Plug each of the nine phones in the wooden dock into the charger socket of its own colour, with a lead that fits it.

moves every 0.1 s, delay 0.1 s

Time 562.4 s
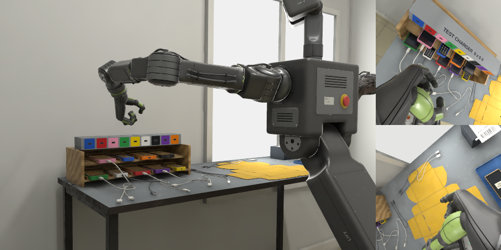C503 R631510708428542445495576564072t515488623i515605624m507544575r490540567l478538561e705475651 L461511590577541548558423473012t517472606i517434607m506457574r490460566l478461560e488476502

R483510482506491499500t500513500i500487500
R477512478508489499500t500510496i500487489
R472516472509486499500t500512490i500486484
R466521465511482498500t501512484i501489485
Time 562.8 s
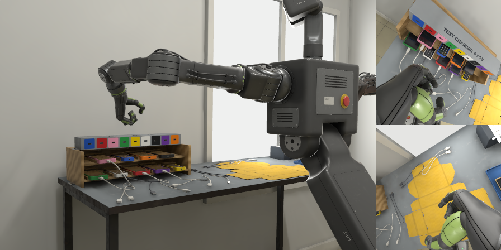C503 R623516700438549439486570570044t515505622i515584619m506544574r490540566l478539560e705475651 L461511590577541548558423473012t517472606i517434607m506457574r490460566l478461560e488476502

R461523461512480498500t501510486i501490492
R459523459512479498500t501512492i501490498e485492511
R459524458513479498500t501510497i501494499e480491514
R460524458513479498500t501510499i501495500e475491516
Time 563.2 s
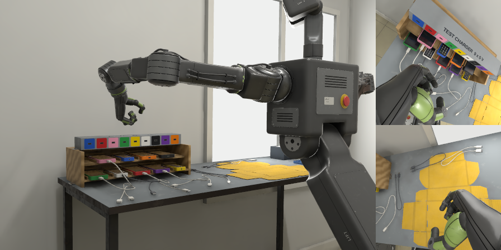C503 R606527682460562433466558574022t517520607i517571608m506544574r490540566l478539560e701474655 L460511590577541548558423473012t517472606i517434607m506457574r490460566l478461560e488476502

R460525458513480499500t500500499i501497499r500500499l501500499e468490518
R460525458513480500500t500509496i502487494m500500497r500500497l501500498e463493519
R460524458511479503500t499500500i500498500m500499500r500500499l501500500e462505519
R461525458510479507500t500501501m500500501r500500501
